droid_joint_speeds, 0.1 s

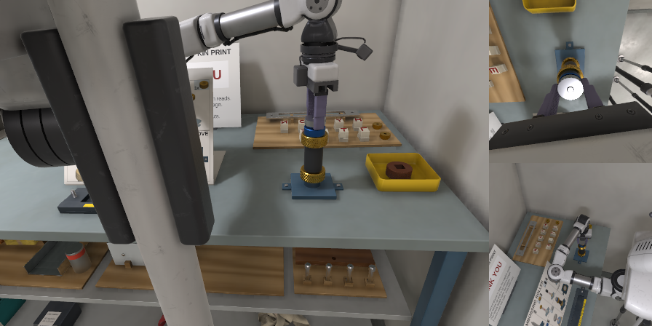R joints -8 95 77 114 80 100 152, 525 -331 176, 0 0 -100, -98 -19 0, 42. Torso joints 672. Base. Camera -75 -261 407, 87 13 -48, 11 -99 -7

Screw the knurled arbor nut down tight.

[0.00, 0.01, 0.00, 0.01, -0.01, 0.00, -0.01, 0.52, 0.000, 0.000, 0.000, 0.00]
